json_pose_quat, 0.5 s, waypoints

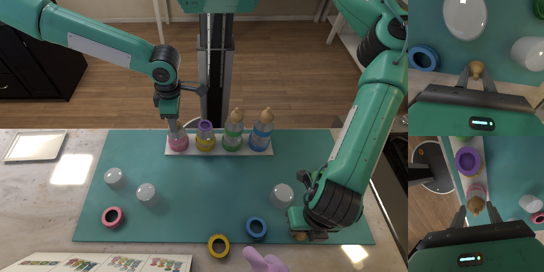R 449 -137 133, 0 0 -100, 100 0 0, 50. L 742 213 30, -1 1 -100, 0 100 1, 31. Base. Camera 905 -28 668, -60 -3 -80, -2 100 -2
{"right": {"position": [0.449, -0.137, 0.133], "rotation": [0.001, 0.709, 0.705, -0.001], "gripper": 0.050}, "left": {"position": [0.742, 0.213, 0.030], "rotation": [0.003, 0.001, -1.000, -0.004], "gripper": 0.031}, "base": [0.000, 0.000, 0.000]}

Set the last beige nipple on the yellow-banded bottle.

{"right": {"position": [0.456, -0.141, 0.170], "rotation": [0.001, 0.697, 0.717, -0.001]}, "left": {"position": [0.726, 0.201, 0.074], "rotation": [0.003, 0.027, -1.000, -0.005], "gripper": 0.023}}
